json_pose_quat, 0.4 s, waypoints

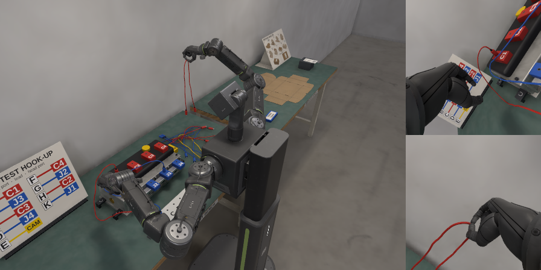R 574 -331 504, 51 4 -86, 86 7 51, 0, tips 15 32 91, 16 44 91, 6 38 52, -9 36 47, -18 35 43. L 379 429 236, 30 12 -95, -92 29 -26, 15, tips 12 -20 105, 13 -59 105, 5 -36 62, -8 -34 55, -18 -33 50. Base. Camera -448 920 1137, 48 -66 -58, -81 -59 1
{"right": {"position": [0.574, -0.331, 0.504], "rotation": [0.180, 0.653, 0.710, 0.195], "gripper": 0.000, "thumb": [0.015, 0.032, 0.091], "index": [0.016, 0.044, 0.091], "middle": [0.006, 0.038, 0.052], "ring": [-0.009, 0.036, 0.047], "little": [-0.018, 0.035, 0.043]}, "left": {"position": [0.379, 0.429, 0.236], "rotation": [0.158, -0.594, 0.788, -0.044], "gripper": 0.015, "thumb": [0.012, -0.020, 0.105], "index": [0.013, -0.059, 0.105], "middle": [0.005, -0.036, 0.062], "ring": [-0.008, -0.034, 0.055], "little": [-0.018, -0.033, 0.050]}, "base": [0.000, 0.000, 0.000]}

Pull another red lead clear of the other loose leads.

{"right": {"position": [0.573, -0.332, 0.492], "thumb": [0.016, 0.045, 0.083], "index": [0.019, 0.032, 0.084], "middle": [0.006, 0.037, 0.053], "ring": [-0.009, 0.036, 0.046]}, "left": {"position": [0.379, 0.428, 0.237], "gripper": 0.014, "thumb": [0.012, -0.021, 0.105]}}
